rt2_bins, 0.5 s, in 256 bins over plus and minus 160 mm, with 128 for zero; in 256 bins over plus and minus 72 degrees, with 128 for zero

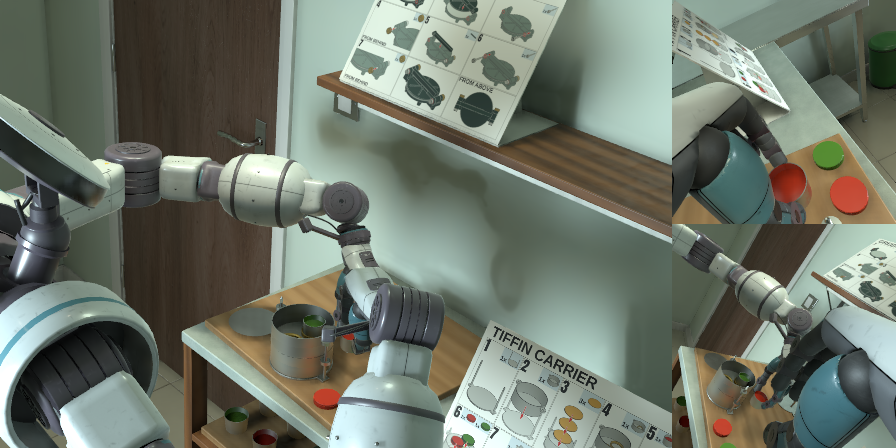R 494 -291 1224, 22 36 -91, 47 77 42, 33, tips 22 31 153, 34 84 154, 9 85 154. L 713 -49 999, -20 -2 -98, -3 100 -2, 24, tips 21 -27 153, 22 -88 154, 9 -54 80. Base. Camera -379 -1217 2075, 58 66 -47, 77 -63 7

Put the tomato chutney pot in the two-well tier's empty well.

0 128 128 128 128 128 128 184 128 128 128 128 128 128 128 128 128 98 193 162 128 128 127 236 128 128 128 128 128 128 128 128 128 128 128 128
